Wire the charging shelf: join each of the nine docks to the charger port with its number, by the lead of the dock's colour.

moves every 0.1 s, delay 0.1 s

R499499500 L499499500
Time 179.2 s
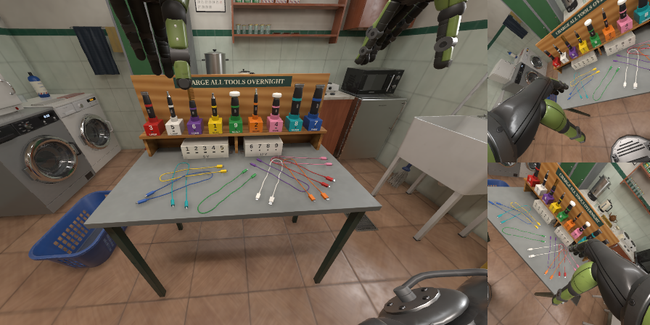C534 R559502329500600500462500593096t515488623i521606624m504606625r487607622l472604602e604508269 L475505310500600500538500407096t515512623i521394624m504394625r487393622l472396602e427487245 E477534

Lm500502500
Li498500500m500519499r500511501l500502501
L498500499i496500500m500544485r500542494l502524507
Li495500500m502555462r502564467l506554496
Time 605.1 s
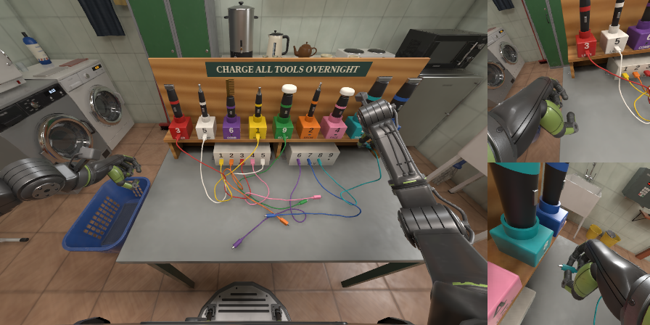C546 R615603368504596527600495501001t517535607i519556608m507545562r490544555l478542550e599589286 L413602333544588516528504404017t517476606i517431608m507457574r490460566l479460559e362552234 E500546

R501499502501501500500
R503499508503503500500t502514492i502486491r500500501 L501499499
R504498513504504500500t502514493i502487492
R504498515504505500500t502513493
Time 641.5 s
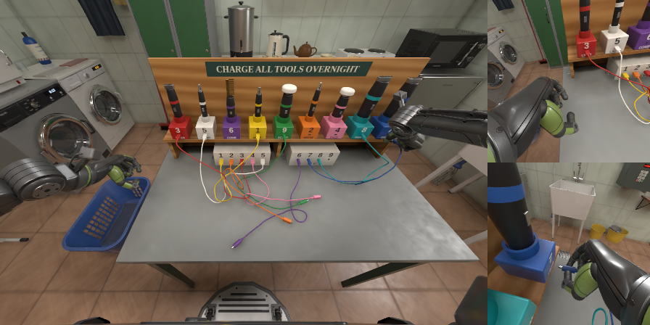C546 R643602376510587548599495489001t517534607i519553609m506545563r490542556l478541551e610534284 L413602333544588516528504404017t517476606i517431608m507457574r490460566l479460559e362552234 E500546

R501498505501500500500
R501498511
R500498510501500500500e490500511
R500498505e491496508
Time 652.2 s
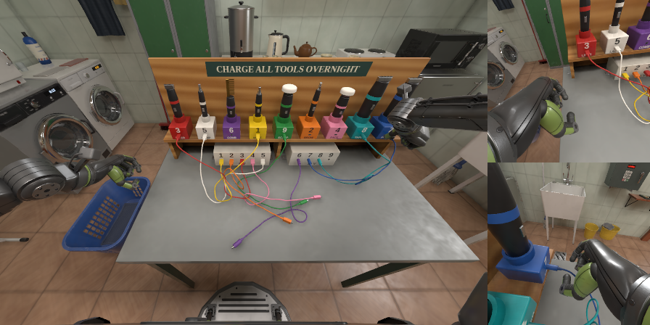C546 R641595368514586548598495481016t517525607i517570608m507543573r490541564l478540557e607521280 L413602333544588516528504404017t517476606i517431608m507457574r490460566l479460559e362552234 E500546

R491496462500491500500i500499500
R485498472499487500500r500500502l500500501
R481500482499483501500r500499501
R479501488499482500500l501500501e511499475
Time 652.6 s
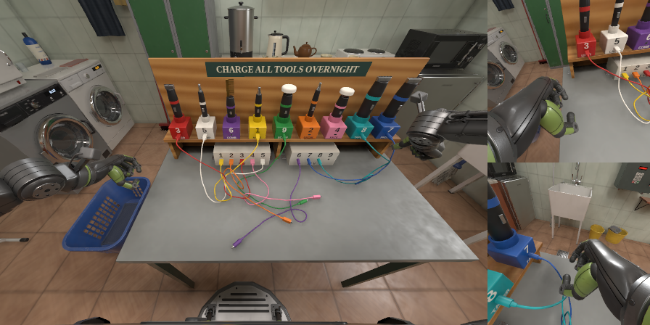C546 R635594356504587550600495500016t517525607i517569608m507543574r490541566l478539559e616518265 L413602333544588516528504404017t517476606i517431608m507457574r490460566l479460559e362552235 E500546

R479501489499482500500e509500478
R479501489499482500500e510502478
R480501489499482500500e510504478
R480501489499482500500e509505478
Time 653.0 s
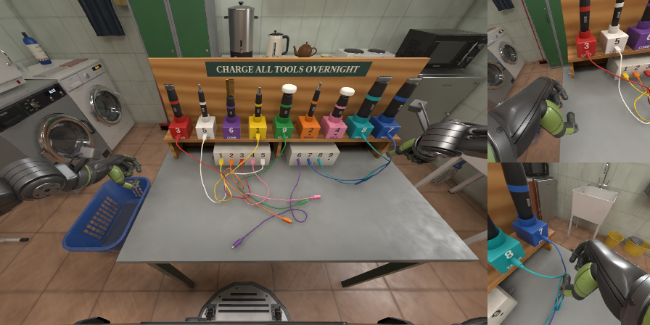C546 R625595351491588547596495527016t517525607i517569608m507543574r490540566l479539559e620519255 L413602333544588516528504404017t517476606i517431608m507457574r490460566l479460559e362552235 E500546

R479501490500482500500e507504480
R479500490500482500500
R479500489499482500500
R479501489499482500500
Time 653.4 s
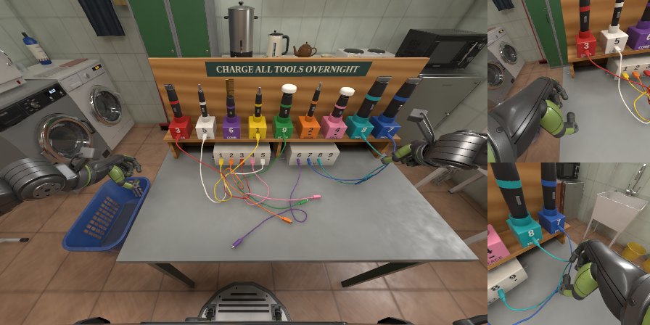C546 R616596346479588542585495552016t517525607i517569608m507543574r490540566l479539559e622520247 L413602333544588516528504404017t517476606i517431608m507457574r490460566l479460559e362552235 E500546

R480501490500482500500
R480501490500482500500
R480501490499482500500
R480500490499482500500
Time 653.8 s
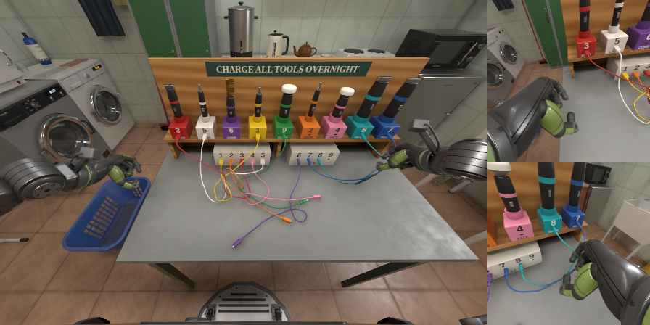C546 R606597342469589534568496573016t517525607i517569608m507543574r490540566l479539559e622518243 L413602333544588516528504404017t517476606i517431608m507457574r490460566l479460559e362552235 E500546

R479500490500482499500
R479501490500482499500
R480501490499482500500
R481501491499484500500
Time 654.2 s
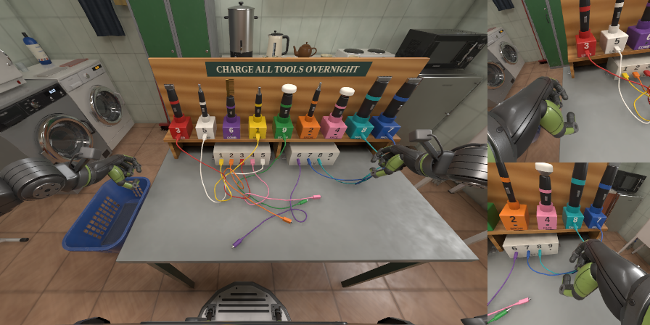C546 R597597337461589524545496589016t517525607i517569608m507543574r490540566l479539559e618512243 L413602333544588516528504404017t517476606i517431608m507457574r490460566l479460559e362552235 E500546

R483501492500485500500
R487500493500488500500
R491500495500492500500
R495500497500496500500
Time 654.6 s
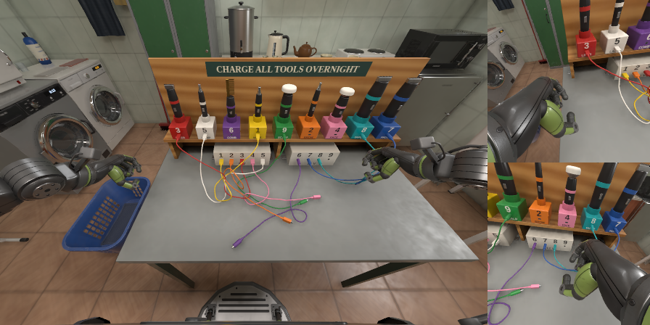C546 R591598334458589516528496596016t517525607i517569608m507543574r490540566l479539559e616508245 L413602333544588516528504404017t517476606i517431608m507457574r490460566l479460559e362552235 E500546

hold
hold
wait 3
R500500501
hold
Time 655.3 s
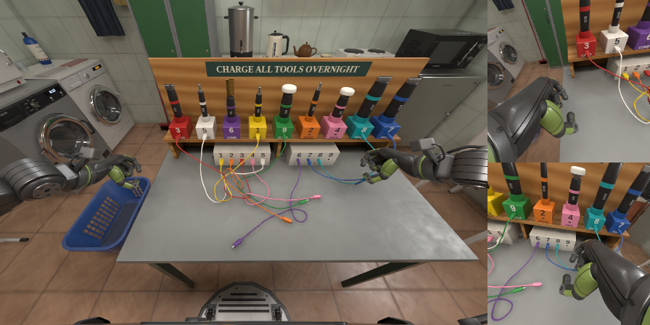C546 R590598334458589516527496596016t517525607i517569608m507543574r490540566l479539559e616508246 L413602333544588516528504404017t517476606i517431608m507457574r490460566l479460559e362552235 E500546

hold
hold
B500498499
B499494499
B499488500
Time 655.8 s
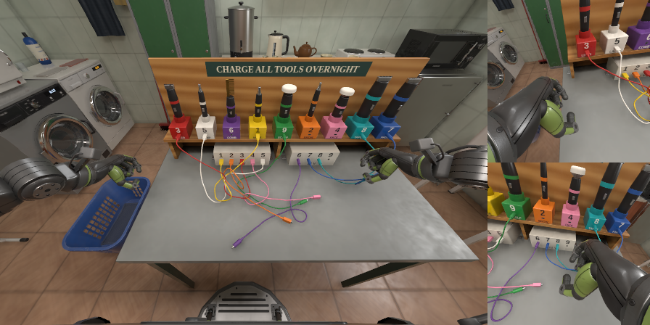C546 R591598334458589516528496596016t517525607i517569608m507543574r490540566l479539559e617508246 L413602333544588516528504404017t517476606i517431608m507457574r490460566l479460559e363552235 E500546

B499481501
R504500499 B498474500
B497468500
B497463500
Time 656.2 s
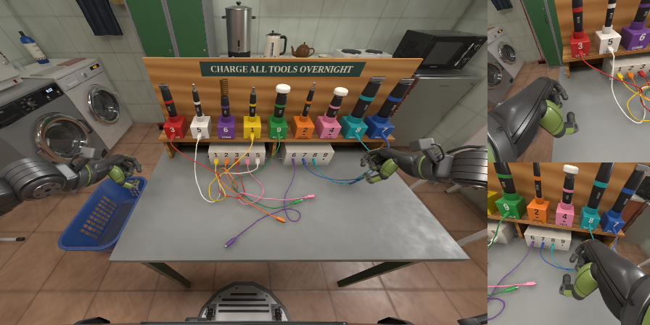C546 R591598334458589516528496596016t517525607i517569608m507543574r490540566l479539559e618508245 L414602333544588516528504404017t517476606i517431608m507457574r490460566l479460559e365552234 E500546

B497457501
B497453500
B496448500
R501500500 B495444500
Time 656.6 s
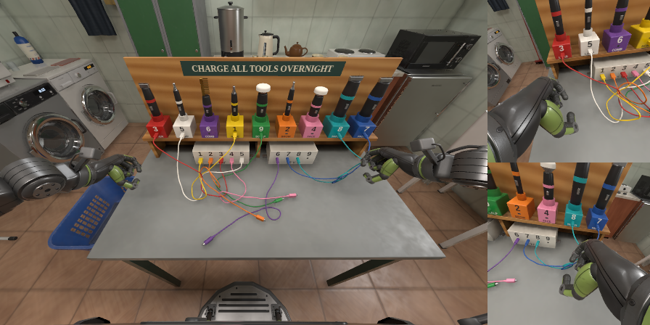C546 R591598334458589516528496596016t517525607i517569608m507543574r490540566l479539559e619508246 L413602333544588516528504404017t517476606i517431608m507457574r490460566l479460559e366552235 E500546

B495441501
B496438501
B495435500
B495434500
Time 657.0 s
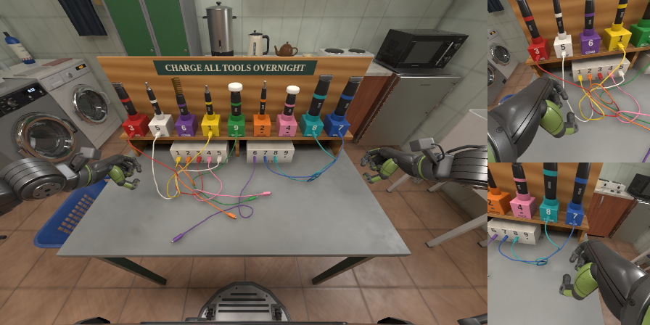C546 R591598334458589516528496596016t517525607i517569608m507543574r490540566l479539559e620508246 L413602333544588516528504404017t517476606i517431608m507457574r490460566l479460559e366552235 E500546

B495434500
B495433501
B495433501
B495434500
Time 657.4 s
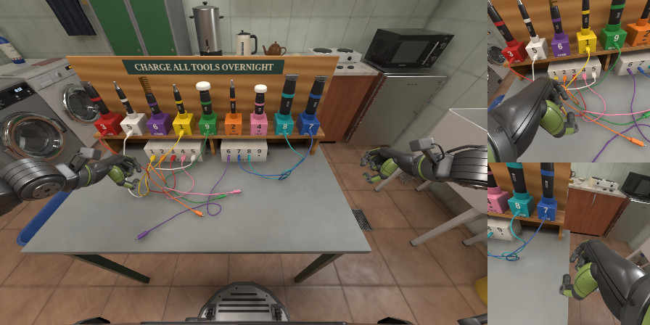C546 R590598334458589516527496596016t517525607i517569608m507543574r490540566l479539559e619508246 L413602333544588516528504404017t517476606i517431608m507457574r490460566l479460559e366552234 E500546

B495435500
B495438500
B496441501
B496444501
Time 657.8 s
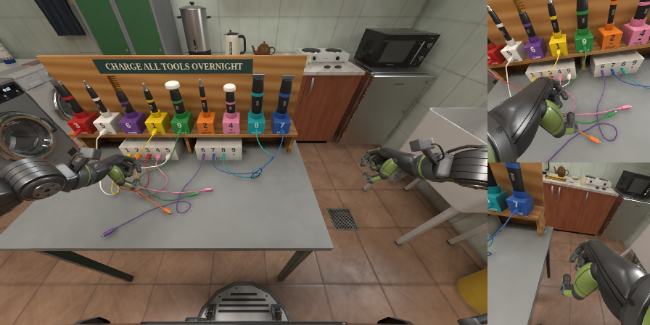C546 R590598334458589516527496596016t517525607i517569608m507543574r490540566l479539559e618508246 L413602333544589516528504404017t517476606i517431608m507457574r490460566l479460559e365552234 E500546

B496447500
B496452500
B497457500
B497462500
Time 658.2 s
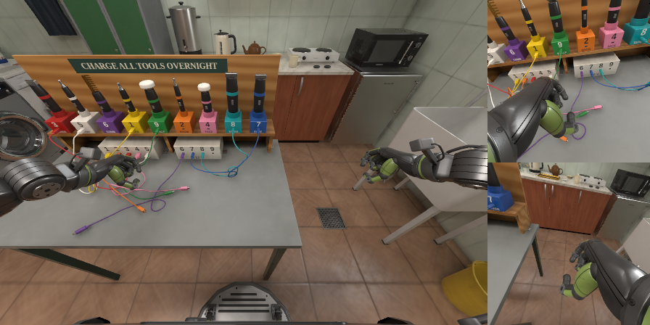C546 R590598334458589516527496596016t517525607i517569608m507543574r490540566l479539559e617508246 L413602333543589516528504404017t517476606i517431608m507457574r490460566l479460559e364552235 E500546

B497468500
B498474501
B499480500
B499487500
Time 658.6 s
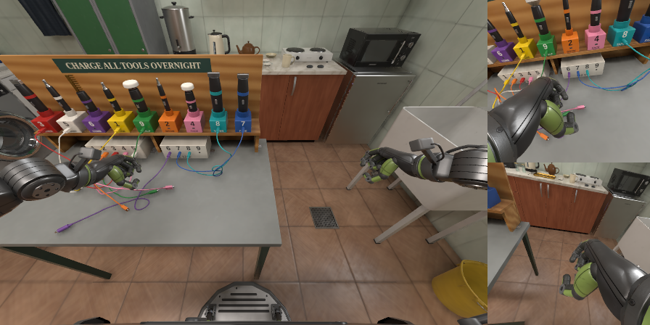C546 R590598334458589516527496596016t517525607i517569608m507543574r490540566l479539559e616508246 L413602333543589516528504404017t517476606i517431608m507457574r490460566l479460559e362552235 E500546

B499493500
hold
hold
hold
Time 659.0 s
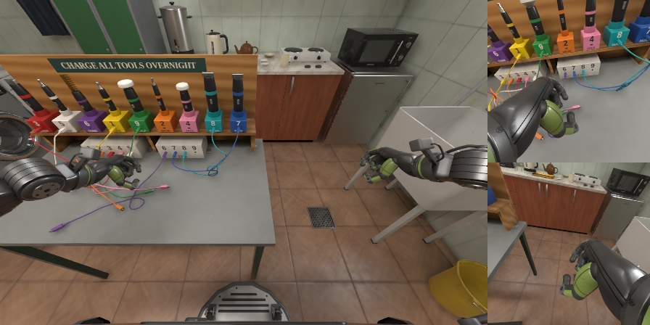C546 R590598334458589516527496596016t517525607i517569608m507543574r490540566l479539559e615508246 L413602333544589516528504404017t517476606i517431608m507457574r490460566l479460559e362552235 E500546

hold
hold
L496506502
L489514504500499500500
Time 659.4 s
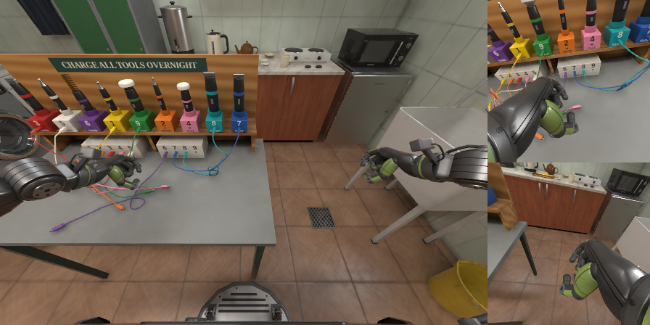C546 R590598334458589516527496596016t517525607i517569608m507543574r490540566l479539559e615508246 L413602333544588516528504404017t517476606i517431608m507457574r490460566l479460559e362552235 E500546

L483521506
L480525508500498501500
L479527509
L478528509500498500500
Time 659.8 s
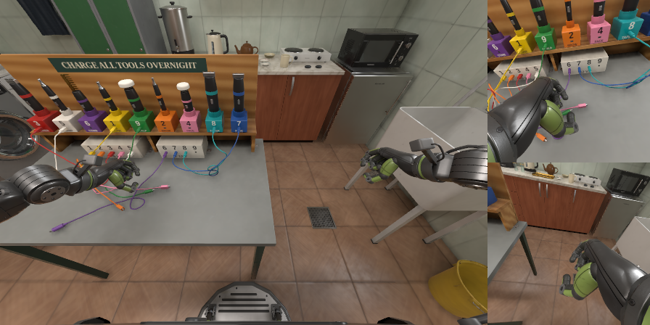C546 R591598334458589516528496596016t517525607i517569608m507543574r490540566l479539559e616508246 L405612336543589517530504405017t517476606i517431608m507457574r490460566l479460559e362554237 E500546

L479527509
L481525508501499501500
L484519506501499501500
L489513504
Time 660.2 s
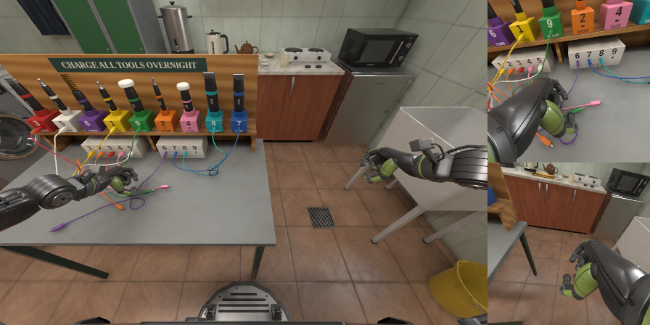C546 R591598334458589516528496596016t517525607i517569608m507543574r490540566l479539559e616508246 L397624340542589518531505405017t517476606i517431608m507457574r490460566l479460559e362556241 E500546

L494506502500499500500
hold
hold
hold
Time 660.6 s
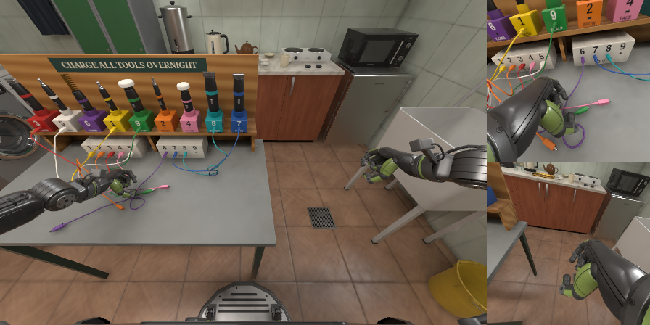C546 R591598334458589516527496596016t517525607i517569608m507543574r490540566l479539559e616508246 L394627341542589518532504405017t517476606i517431608m507457574r490460566l479460559e362556242 E500546

hold
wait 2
L499499500
hold
hold
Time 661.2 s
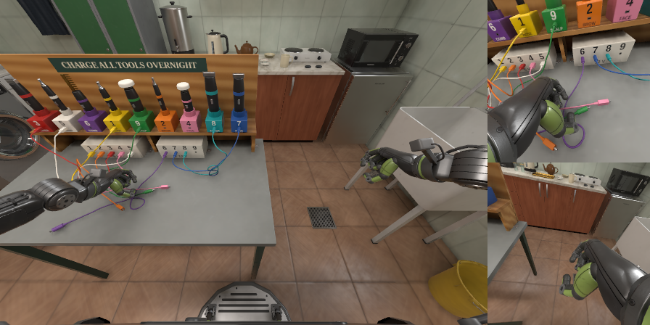C546 R591598334458589516527496596016t517525607i517569608m507543574r490540566l479539559e616508246 L394627341542589518532504405017t517476606i517431608m507457574r490460566l479460559e362556242 E500546

hold
Lt499511503i498488503
Lt499515512i498480516
Lt499518517i499483517
Lt502512514i500492511
